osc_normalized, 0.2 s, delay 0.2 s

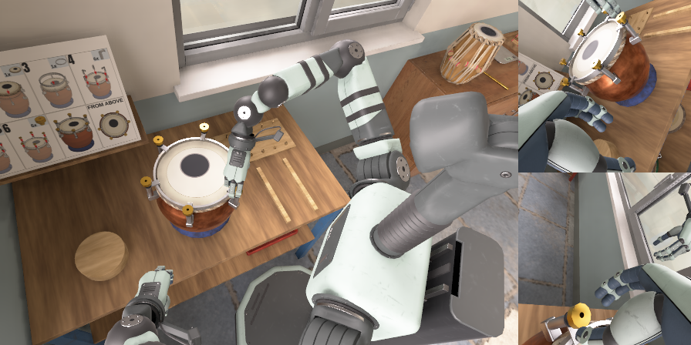R 388 -68 317, 0 0 -100, -22 97 0, 36, tips 13 15 105, 19 63 105, 6 64 105, -9 34 55. L 397 242 322, -3 -1 -100, -51 86 0, 43, tips 13 -12 105, 20 -67 105, 5 -67 105, -8 -34 55. Base. Camera 246 316 1012, 13 -54 -83, -90 -42 13

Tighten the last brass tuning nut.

[-0.019, -0.254, 0.128, -0.002, -0.002, -0.114, 0.10, 0.000, 0.000, 0.000, 0.000, 0.000, 0.000, 0.000, 0.000, 0.000, 0.000, 0.000, 0.000, -0.001, 0.001, 0.000, 0.000, 0.000, 0.000, -0.07, 0.000, 0.000, 0.000, 0.000, 0.000, 0.000, 0.000, 0.000, 0.000, 0.000, 0.000, 0.000, 0.000, 0.000, 0.000]
